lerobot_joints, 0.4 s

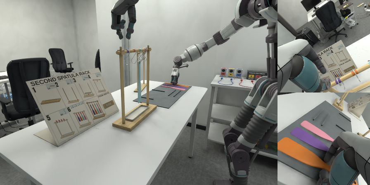R joints 37 70 -57 83 120 -52 -91, 506 -491 5, 0 3 -100, 26 97 3, 11, tips 24 36 133, 26 80 135, 8 54 93. L joints 98 70 -80 107 75 -64 28, 694 375 449, 0 0 -100, -98 19 0, 7, tips 22 -38 153, 24 -77 155, 8 -54 93. Torso joints 552. Base. Camera 420 1089 420, 27 -91 -30, -96 -28 -1
{"right_j1.pos": 37.1, "right_j2.pos": 70.1, "right_j3.pos": -57.0, "right_j4.pos": 82.5, "right_j5.pos": 119.9, "right_j6.pos": -51.8, "right_j7.pos": -91.1, "right_grip.pos": 9, "right_thumb_x.pos": 24.1, "right_thumb_y.pos": 36.2, "right_thumb_z.pos": 133.0, "right_index_x.pos": 26.0, "right_index_y.pos": 80.1, "right_index_z.pos": 134.9, "right_middle_x.pos": 8.5, "right_middle_y.pos": 54.4, "right_middle_z.pos": 93.4, "left_j1.pos": 98.3, "left_j2.pos": 70.3, "left_j3.pos": -80.1, "left_j4.pos": 107.0, "left_j5.pos": 74.5, "left_j6.pos": -64.3, "left_j7.pos": 28.4, "left_grip.pos": 6, "left_thumb_x.pos": 21.9, "left_thumb_y.pos": -38.4, "left_thumb_z.pos": 153.1, "left_index_x.pos": 23.8, "left_index_y.pos": -77.1, "left_index_z.pos": 154.7, "left_middle_x.pos": 8.5, "left_middle_y.pos": -54.4, "left_middle_z.pos": 93.5, "t1.pos": 552.1, "forward.pos": 0.0, "left.pos": 0.0, "turn_left.pos": 0.0}

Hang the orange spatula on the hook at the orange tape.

{"right_j1.pos": 37.1, "right_j2.pos": 70.1, "right_j3.pos": -57.0, "right_j4.pos": 82.5, "right_j5.pos": 119.9, "right_j6.pos": -51.8, "right_j7.pos": -91.2, "right_grip.pos": 3, "right_thumb_x.pos": 24.1, "right_thumb_y.pos": 40.2, "right_thumb_z.pos": 133.0, "right_index_x.pos": 26.2, "right_index_y.pos": 73.9, "right_index_z.pos": 134.8, "right_middle_x.pos": 8.5, "right_middle_y.pos": 54.5, "right_middle_z.pos": 93.7, "left_j1.pos": 98.4, "left_j2.pos": 70.3, "left_j3.pos": -80.1, "left_j4.pos": 107.0, "left_j5.pos": 74.5, "left_j6.pos": -64.4, "left_j7.pos": 28.4, "left_grip.pos": 5, "left_thumb_x.pos": 21.8, "left_thumb_y.pos": -38.6, "left_thumb_z.pos": 152.8, "left_index_x.pos": 23.7, "left_index_y.pos": -77.3, "left_index_z.pos": 154.7, "left_middle_x.pos": 8.4, "left_middle_y.pos": -55.1, "left_middle_z.pos": 92.9, "t1.pos": 551.9, "forward.pos": 0.1, "left.pos": 0.1, "turn_left.pos": 0.0}
